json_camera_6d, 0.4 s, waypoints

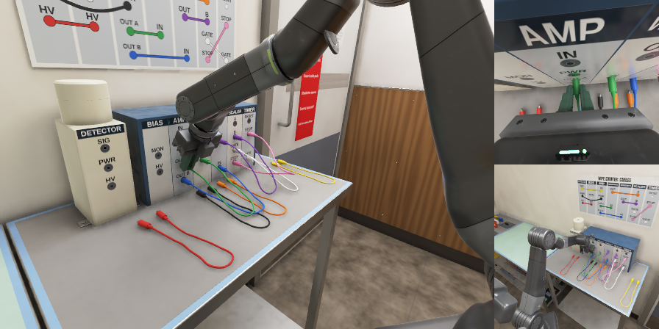R -162 2 683, -42 65 63, 66 -25 70, 13. Base. Camera 345, 3 -93 -36
{"arm": {"position": [-0.162, 0.002, 0.683], "rotation": [-0.616, -0.716, 0.329, 0.665, -0.248, 0.705], "gripper": 0.013}, "base": [0.000, 0.000, 0.000]}

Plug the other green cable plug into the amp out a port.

{"arm": {"position": [-0.160, 0.002, 0.682], "rotation": [-0.613, -0.719, 0.327, 0.665, -0.247, 0.704], "gripper": 0.028}, "base": [-0.001, 0.000, 0.000]}
